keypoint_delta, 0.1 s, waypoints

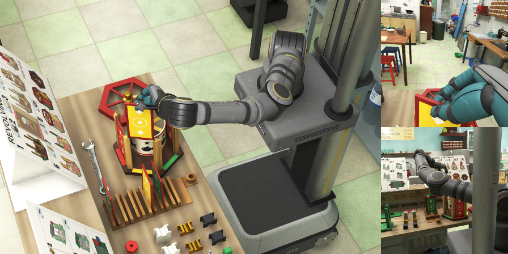R -120 1194 1020, -63 77 14, 11 -9 99, 1, tips 13 34 105, 18 47 105, 4 47 106. Base. Camera 1507, 1 78 62, 100 -1 0

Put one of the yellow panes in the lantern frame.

R499510500501500505500501496t500508497i499496498m500495498 B501501501
